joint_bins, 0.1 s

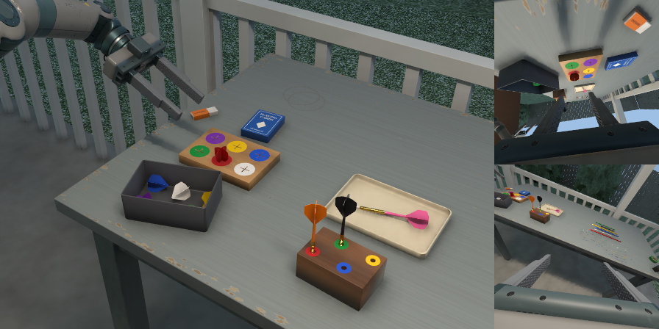R joints 57 30 -34 117 -111 80 -5, 638 -34 228, 41 70 -58, 90 -40 15, 128. L joints 41 102 -96 43 20 89 60, 305 854 128, 75 -46 -47, 53 85 2, 60. Torso joints 620. Camera 446 -143 741, -2 79 -61, 100 2 0

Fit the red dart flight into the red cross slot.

128 128 128 128 128 128 128 255 128 128 129 127 128 129 129 120 128
